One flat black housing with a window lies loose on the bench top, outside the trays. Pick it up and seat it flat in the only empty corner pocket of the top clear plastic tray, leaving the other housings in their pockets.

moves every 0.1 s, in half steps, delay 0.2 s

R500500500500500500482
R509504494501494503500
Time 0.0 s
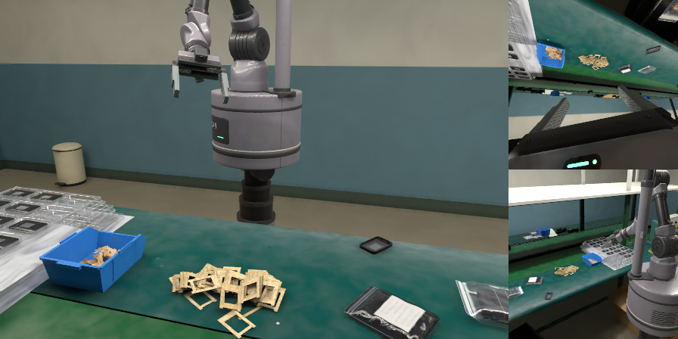C517 R465523467516555418595515528110e471412549

R524512485500482510500
R541520475502468518500
R556526468504458522500
R562528465501452527500
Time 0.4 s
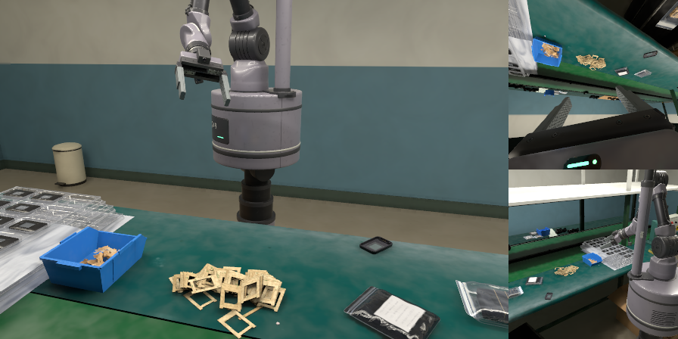C517 R470526464522557421589522541092e472414546

R568530464499446531500
R570532465498442532500
R567532465496442534500
R566530467494444534500
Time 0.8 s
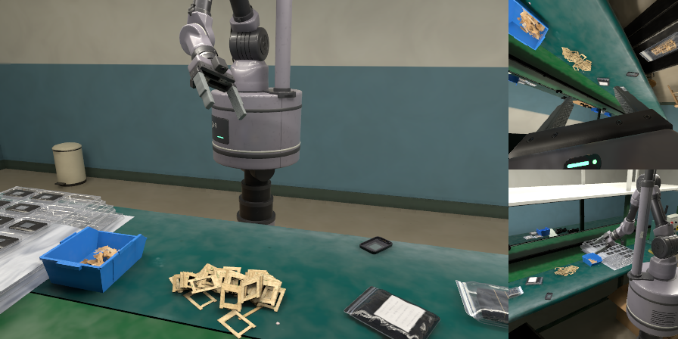C517 R485532456538564433559539571092e474418536

R565528469491444535500
R560528468488446535500
R557530469488446535500
R557530469488446535500
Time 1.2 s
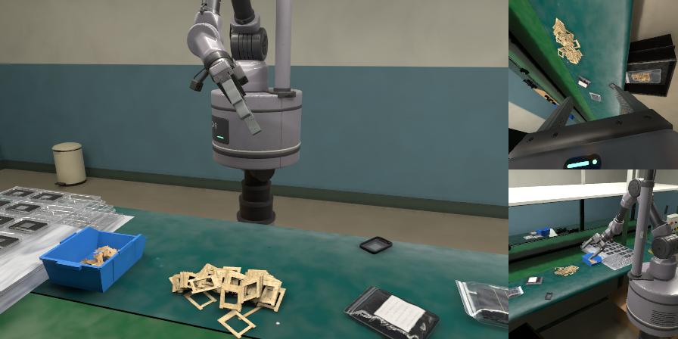C517 R499539449544572447512554583092e479423528

R558528467486446534500
R558530467484448535500
R557532466482448534500
R560532465482448534500
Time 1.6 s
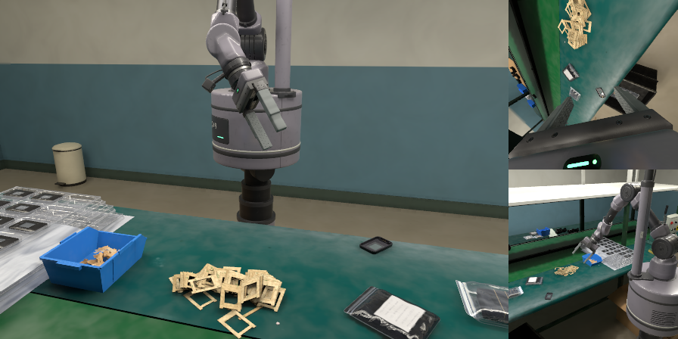C517 R512546441544579457463559572092e487430520

R561534467480448533500
R563538468480448533500
R565540469480448533500
R568544471479448532500
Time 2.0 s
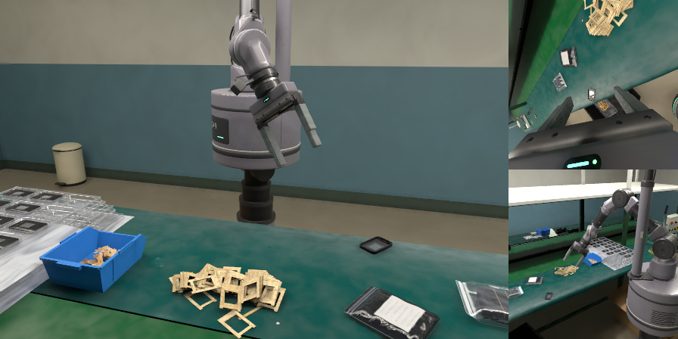C517 R523553435540584463429554545092e494435515

R573550474479448532500
R575556478479446532500
R577562482479446532500
R580566489478446529500
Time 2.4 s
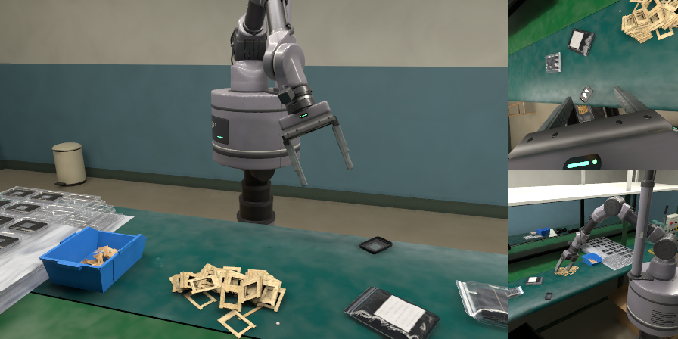C517 R541565428533588465406534498092e508449507

R584570494478446529500
R576566498480452525500
R564556502483462518500
R545540504487472513500
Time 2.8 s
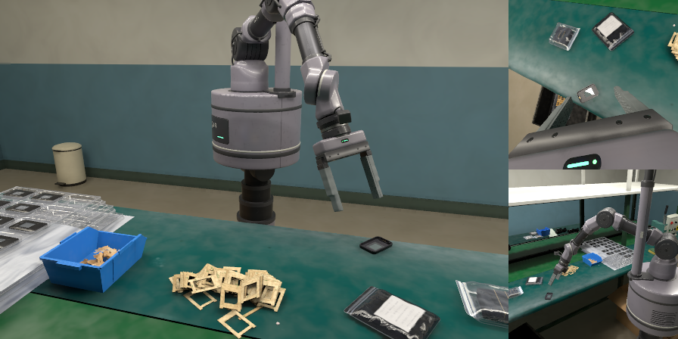C517 R558580427528589464411510456092e521463505

R528524505492482509500
R515514503497490505500
R507506500
hold
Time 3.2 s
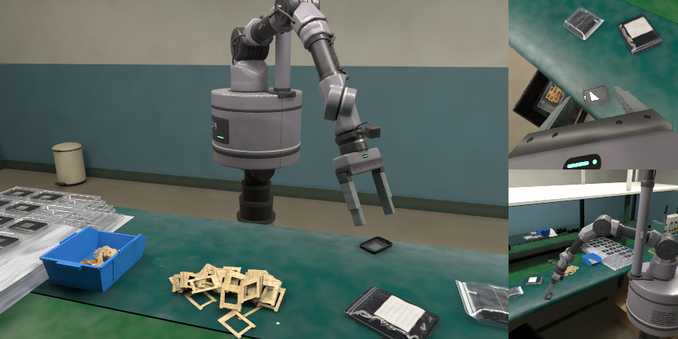C517 R565587427527588462419500442092e526469505

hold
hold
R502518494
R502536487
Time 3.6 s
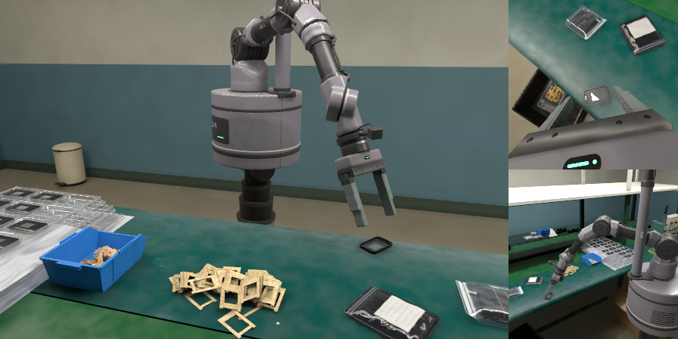C517 R566587427527588462419500442092e526470505

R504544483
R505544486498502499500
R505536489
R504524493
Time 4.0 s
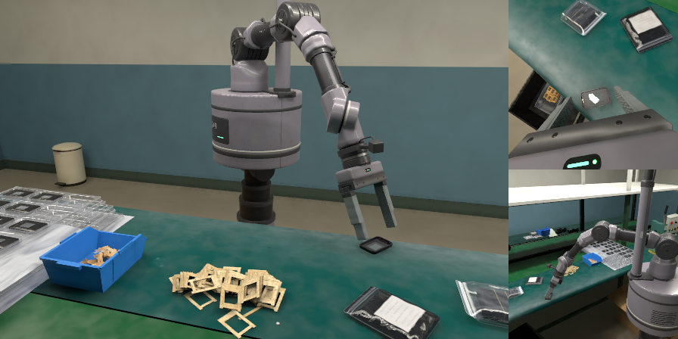C517 R566596424527589462418500442092e526480503

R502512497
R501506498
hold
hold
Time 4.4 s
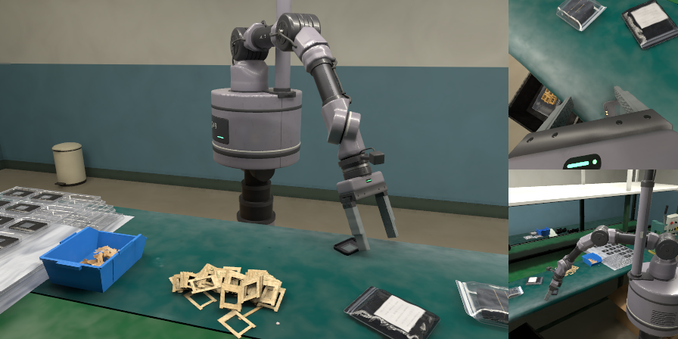C517 R567599423527588462418500443092e526484503

hold
R498488499
R494474498
R479468498
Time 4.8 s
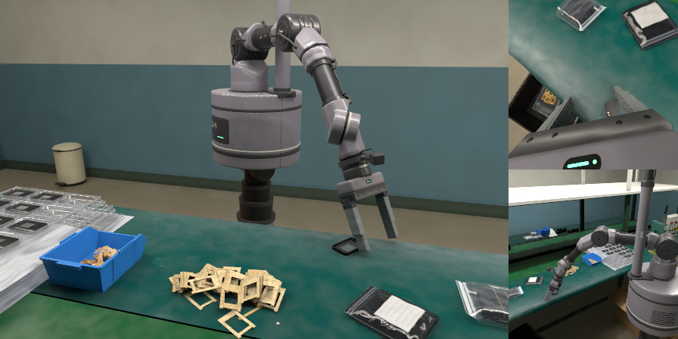C517 R567598423527588461418500443092e526483503

R463470497500498500500
R447488496
R438506495502498501500
R452522496
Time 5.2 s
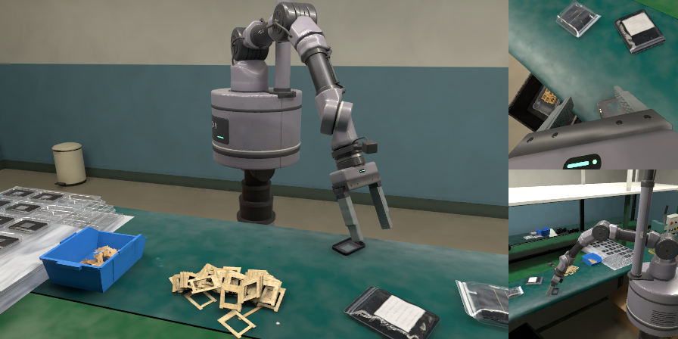C517 R559593423528588461419500442092e522476502

R472528498
R486526500
R496518499
R500510500
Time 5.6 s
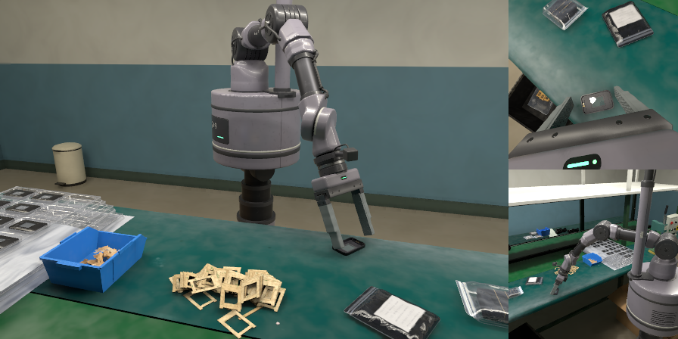C517 R552598422527588462419500441092e518480500

hold
R500500500
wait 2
R500500500500500500475
hold
